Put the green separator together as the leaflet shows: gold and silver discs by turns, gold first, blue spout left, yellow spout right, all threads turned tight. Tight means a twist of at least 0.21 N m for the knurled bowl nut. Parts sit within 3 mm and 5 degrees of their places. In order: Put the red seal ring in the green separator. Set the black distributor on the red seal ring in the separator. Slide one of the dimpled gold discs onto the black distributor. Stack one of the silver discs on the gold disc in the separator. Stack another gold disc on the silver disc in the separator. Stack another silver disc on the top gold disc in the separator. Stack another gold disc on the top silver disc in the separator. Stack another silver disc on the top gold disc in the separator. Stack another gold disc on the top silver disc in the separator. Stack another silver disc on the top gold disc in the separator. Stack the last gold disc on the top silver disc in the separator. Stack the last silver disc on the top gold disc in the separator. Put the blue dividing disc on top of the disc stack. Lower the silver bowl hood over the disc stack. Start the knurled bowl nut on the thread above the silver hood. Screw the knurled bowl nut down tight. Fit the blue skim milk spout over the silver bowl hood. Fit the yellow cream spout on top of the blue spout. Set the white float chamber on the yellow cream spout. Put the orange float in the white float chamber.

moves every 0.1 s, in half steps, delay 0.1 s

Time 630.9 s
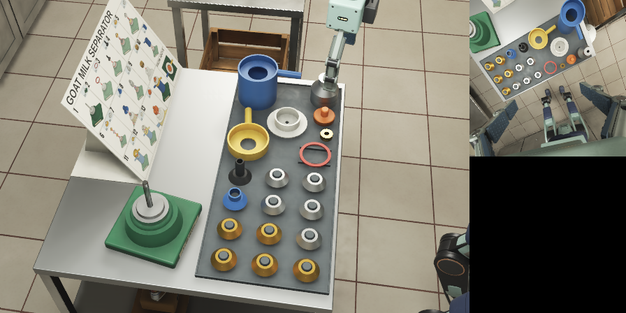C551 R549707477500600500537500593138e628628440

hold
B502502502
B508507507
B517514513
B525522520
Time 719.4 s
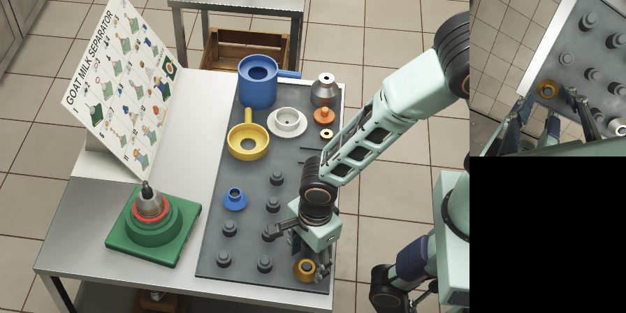C551 R532779405500600500442500582069e576632399

R500526502
R500516500
R502508500
hold
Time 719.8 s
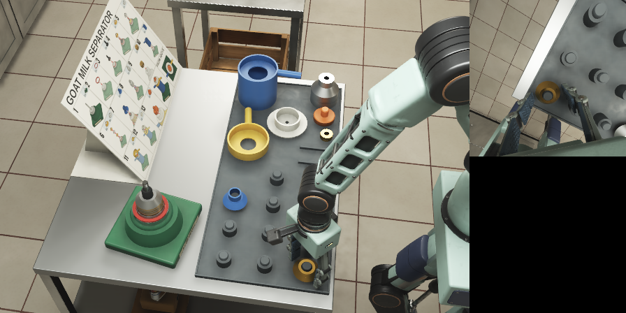C551 R533784405500600500442500582069e570635398

hold
R500500500500500500483
hold
hold
hold
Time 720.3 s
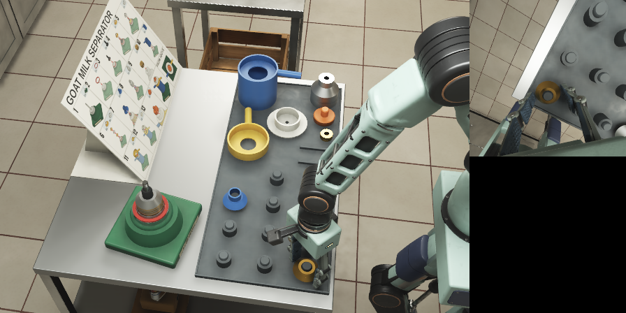C551 R533784405500600500442500582060e570635398

hold
hold
R498476500500500500495
R490452502
R468440512
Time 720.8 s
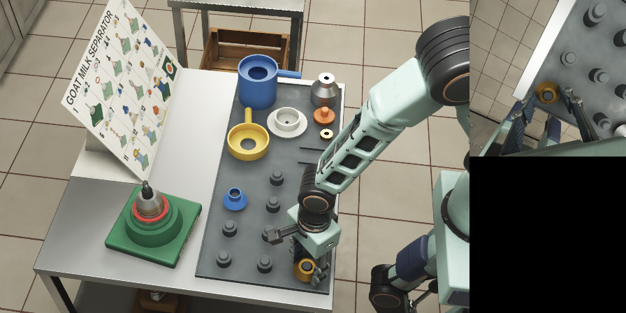C551 R532782405500600500442500582055e572634399

R437438522
R417444529e494502501
R409450533
R407452533
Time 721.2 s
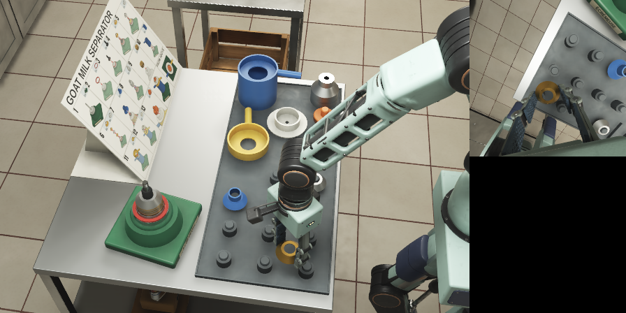C551 R521769409500600500442500582055e576632400

R405452534
R407454533
R407452533500498502500
R407452533
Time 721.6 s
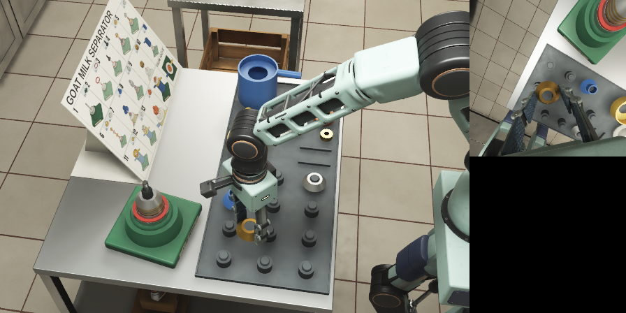C551 R500758416501600500442501582055e568636401

R407452531
R407452531e448540507
R407454531e445546510
R405456532
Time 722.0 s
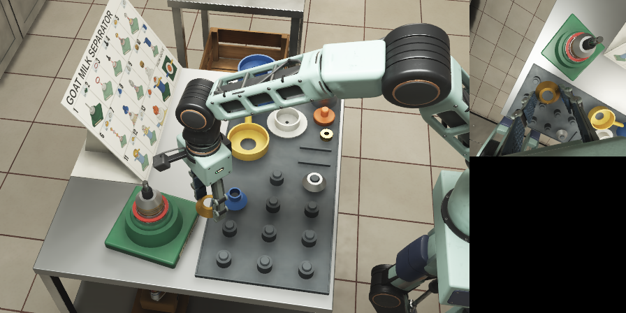C551 R480747423501600500442501581055e558643404

R403462534
R405478534
R413492532
R435502522
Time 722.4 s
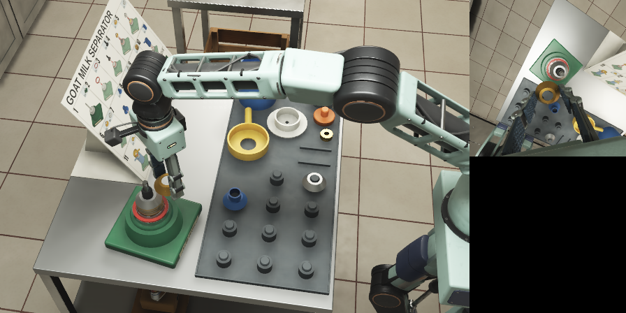C551 R459739431501600500441500581055e543658410

R458506515
R479504505
R492502502
hold
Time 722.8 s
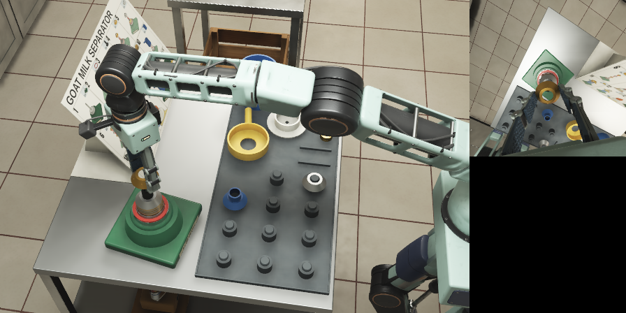C551 R449739434500600500441500581055e535672416

hold
hold
hold
R500518500
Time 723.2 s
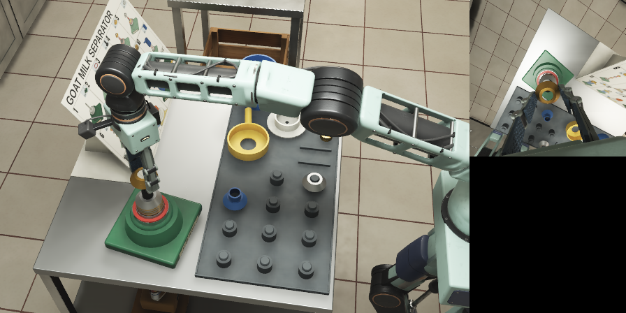C551 R449739434500600500441500581055e535672416

R500536500
R500552500
R500556498
R500552498
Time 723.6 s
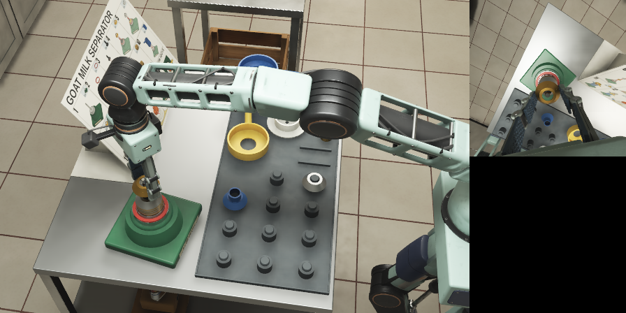C551 R449748434500600500442500581055e535672416

R500540500
R500528500
R500520500
hold
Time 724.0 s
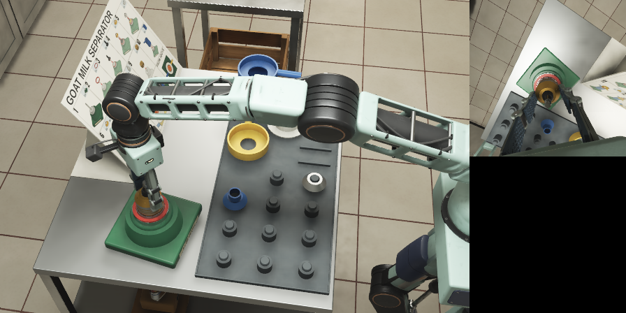C551 R449756434500600500441500581055e534674415

hold
hold
hold
R500500500500500500511
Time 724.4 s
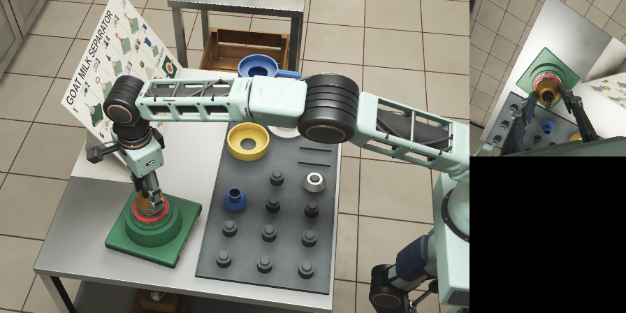C551 R449757434500600500441500581055e534674415

hold
hold
hold
hold
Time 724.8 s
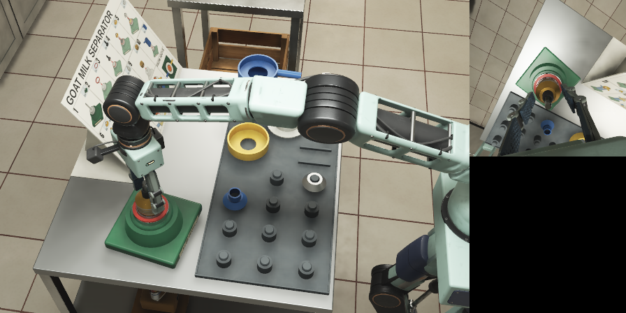C551 R449757434500600500441500581066e534674415

hold
R507484502
R518472506
R545484516500500500503
R574508525
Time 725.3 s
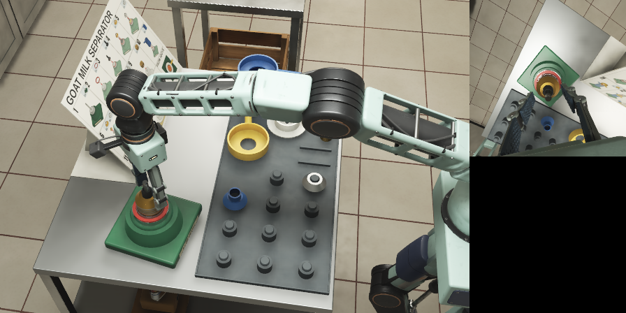C551 R452753435500600500441500581066e535671415

R596520528e552420485
R602522530e550430487
R605524532501498498500
R603526532
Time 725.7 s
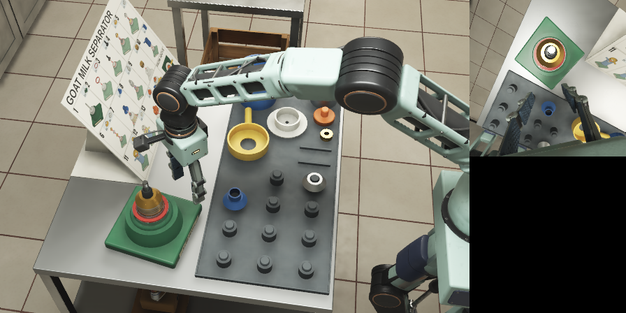C551 R472758442499600500441499581069e546654412

R603526532
R605526532500500498500
R603526532
R603526532500498498500
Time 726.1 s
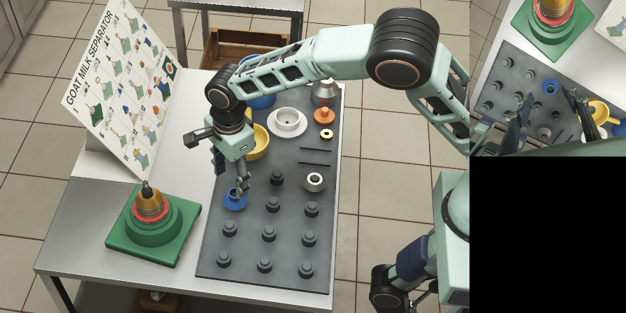C551 R495764449499600500441500581069e557643415

R603526532
R603524532
R603524532
R600524531e529484517
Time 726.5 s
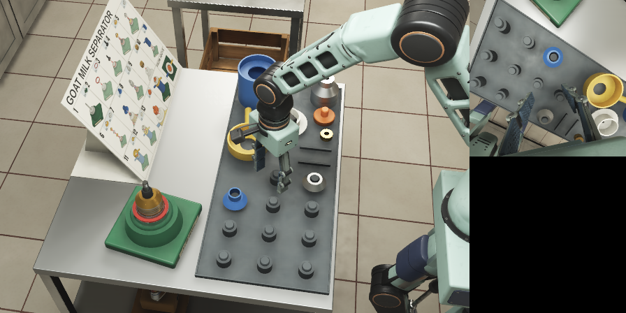C551 R518769456499600500440500580069e566636419

R596524530e525488517
R587522526
R565516521
R541510515500498498500
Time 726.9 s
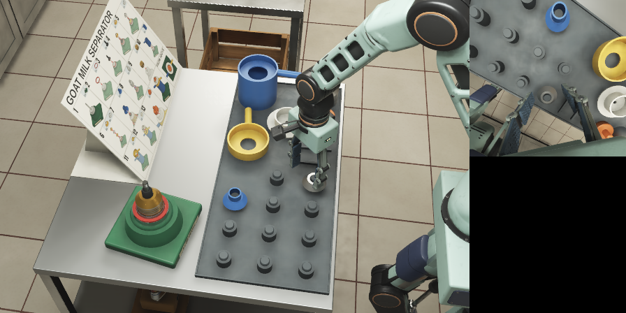C551 R538774462500600500440500580069e572633424

R518506506
R504502501
hold
R500500500
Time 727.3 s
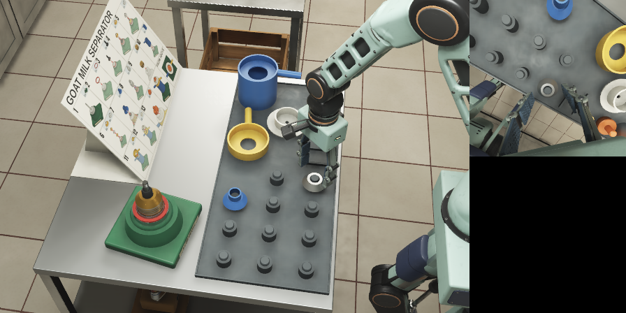C551 R542775464500600500439500579069e574633426

hold
hold
R500512500
R502526500
R500532500
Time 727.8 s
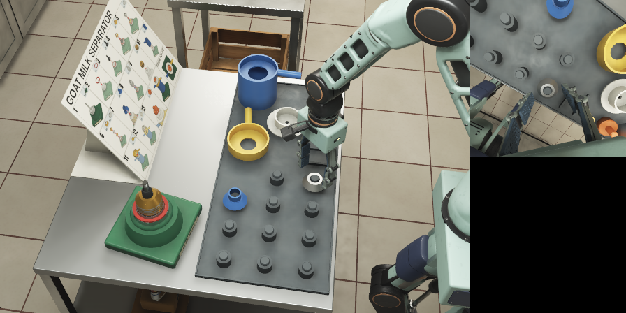C551 R542777464500600500439500579069e573633427

R500532500500500502500
R500526500
R502518500
R500508500
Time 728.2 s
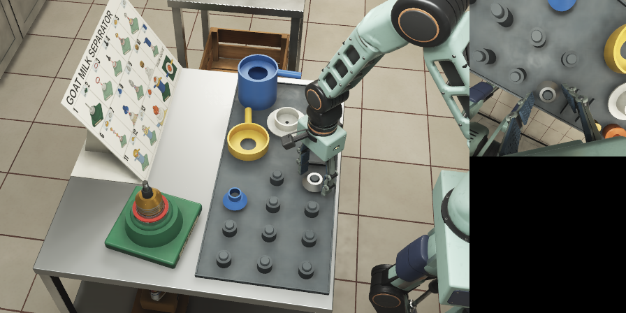C551 R542784464500600500439500579069e569637430

hold
hold
R500500500500500500483
hold
hold
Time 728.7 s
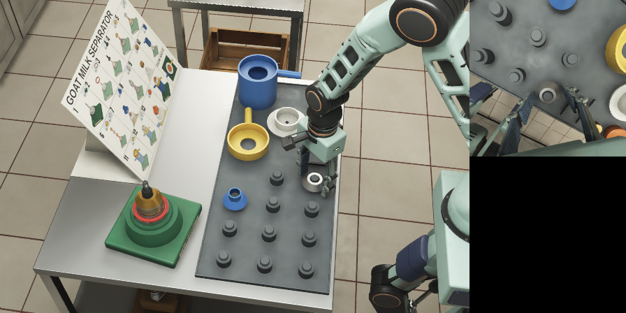C551 R542784464500600500439500579067e568637431

hold
hold
hold
R500500500500500500495
hold
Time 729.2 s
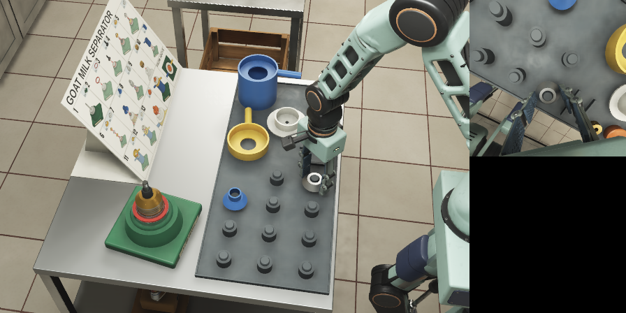C551 R542784464500600500439500579055e568637431

hold
R498478499
R491454498
R468442489
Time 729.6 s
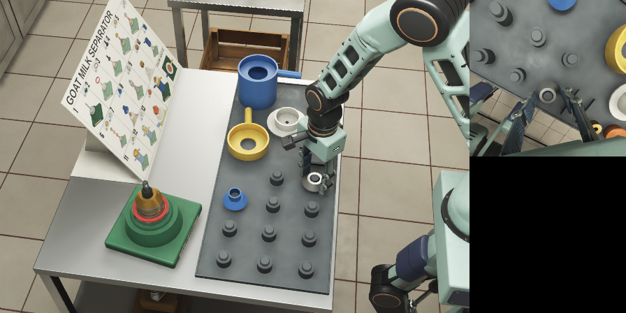C551 R542783464500600500439500580055e569636430

R440442482
R420448477501502498500
R411454473
R406458472e476510469
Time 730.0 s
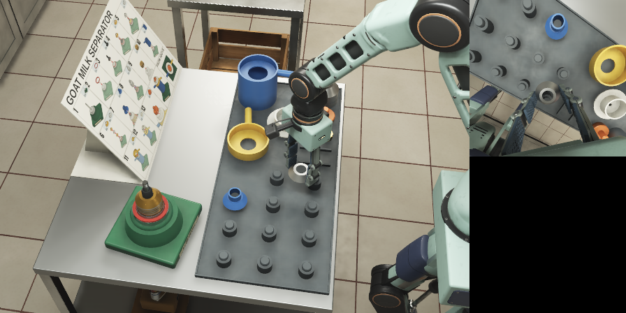C551 R530770460500600500440500580055e573633422

R406460472
R406458470
R408458469499502502500
R406458472
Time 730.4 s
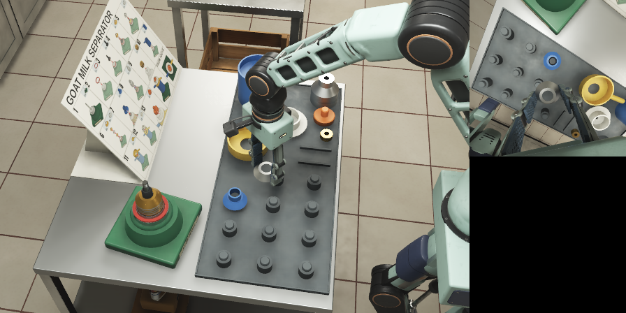C551 R510760454501600501440500580055e567635416

R409458473
R408458471
R406458470
R404458470
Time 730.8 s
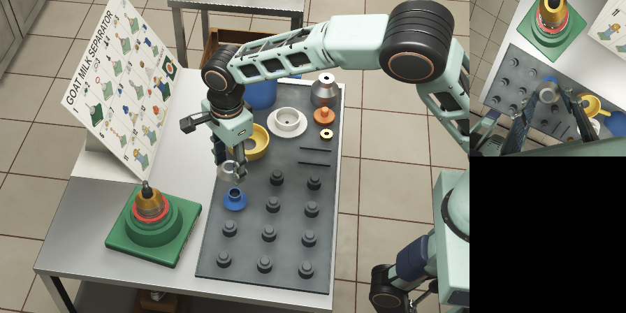C551 R490751447500600500441500581055e560640414

R406458472500502502500
R406462472e447554493
R404468472
R408482471
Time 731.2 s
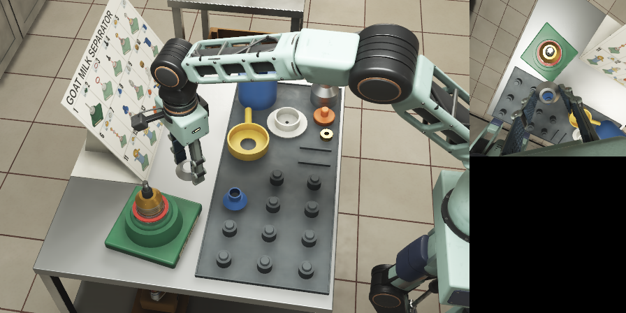C551 R469741440500600500441500581055e549651412

R414494476
R436504483
R460506487
R480502495
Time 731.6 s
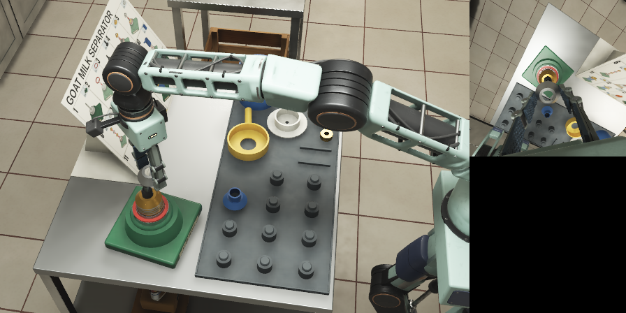C551 R451739435501600501441500581055e537668415

hold
R500502500500502500500
R500500500
hold
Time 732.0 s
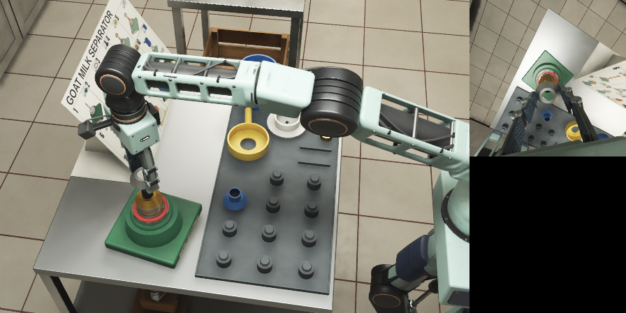C551 R449739434500600500442500581055e535672416

hold
hold
hold
R500518502
R502536501
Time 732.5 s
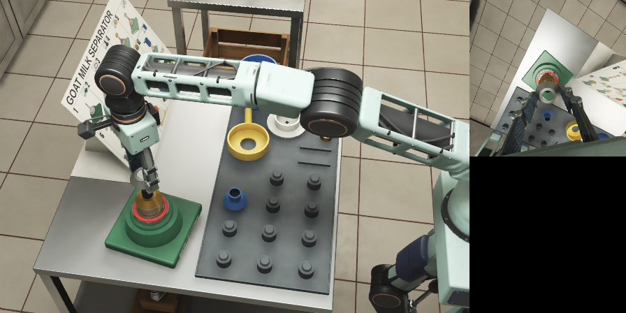C551 R449739434500600500442500581055e535672416

R502548500
R500548500
R500540500500498500500
R500526500
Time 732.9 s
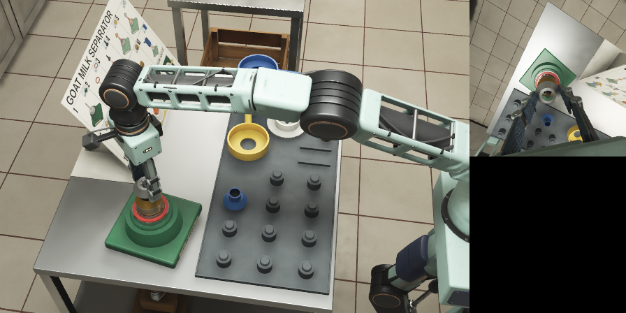C551 R449749434500600500442500581055e534673415

R500518500
R500518500
R500518500
R500516500
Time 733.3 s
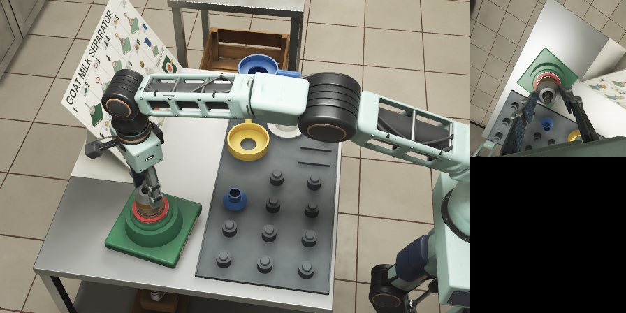C551 R449754434500600500441500581055e534674415

R500510500
hold
hold
hold
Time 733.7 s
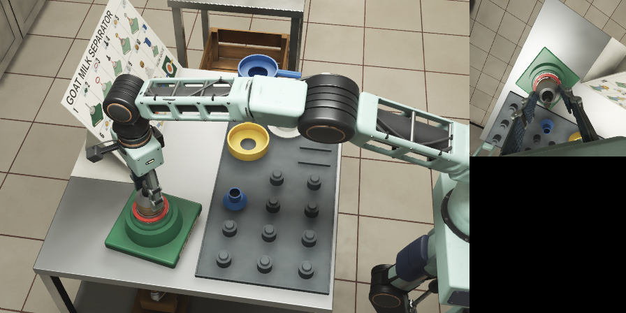C551 R449756434500600500441500581055e534674415

hold
R500500500500500500511
hold
hold
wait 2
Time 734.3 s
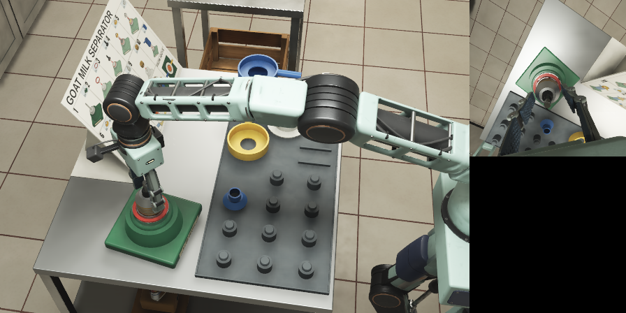C551 R449756434500600500441500581066e534674415

hold
R504486501
R511474503
R534482512
R557500521
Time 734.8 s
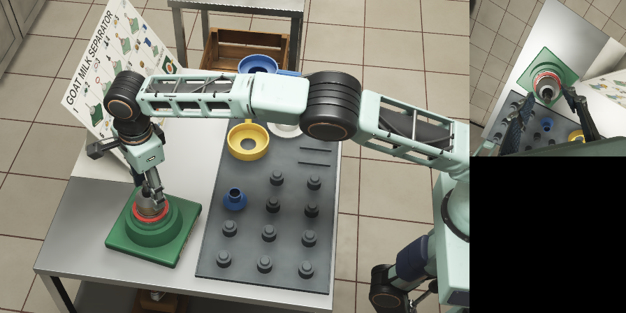C551 R450753435500600500441500581066e535672415

R575514529
R586520532500500500482e545434491
R591522533
R590522531
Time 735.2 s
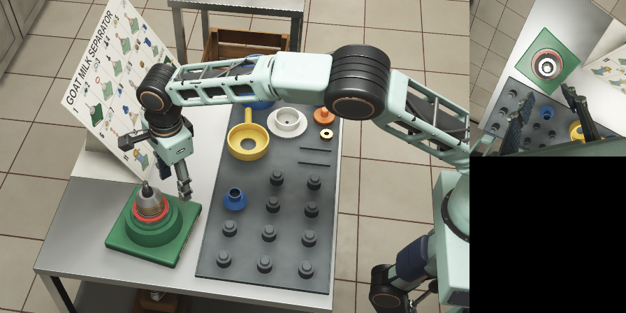C551 R465756441499600500441499581066e544657413

R589526534
R586532532
R575538527
R561540522
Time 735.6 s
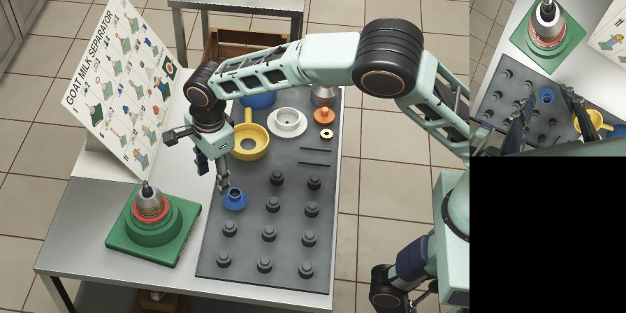C551 R485762448499600500441499581055e553647415

R541534515
R523522509
R509512504
hold
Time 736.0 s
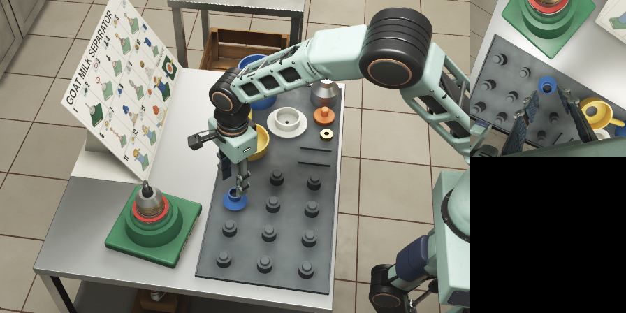C551 R494769451499600500441499581048e555645417

hold
hold
hold
R500512498
R498526499
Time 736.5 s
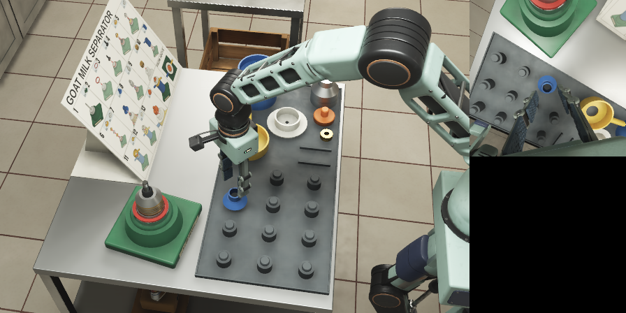C551 R495769452500600500441500581048e555645417

R498534499
R498534499
R500526498
R500518500500498500500e489510497
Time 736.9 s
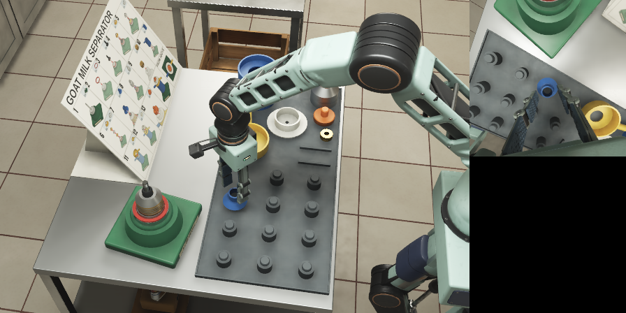C551 R494776451500600500441500581048e552648418

R500508500
R500502498
hold
R500500500500500500478
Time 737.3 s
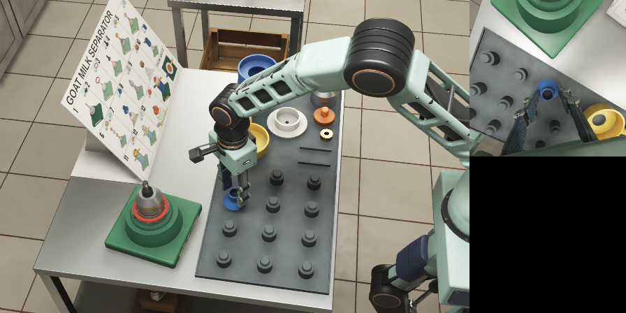C551 R494778451500600500441500581048e550650417

hold
hold
hold
hold
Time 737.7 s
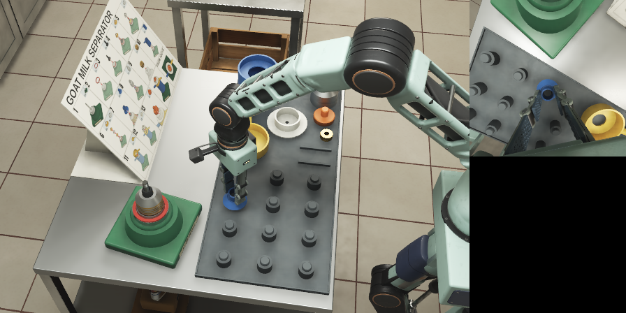C551 R494778451500600500441500581030e550650417

hold
R500500500500500500494
hold
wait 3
R500480500
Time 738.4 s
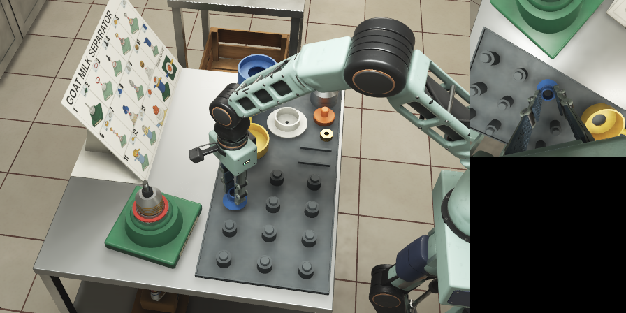C551 R494778451500600500441500581030e550650417

R498458499
R482436492
R462426487
R446424481
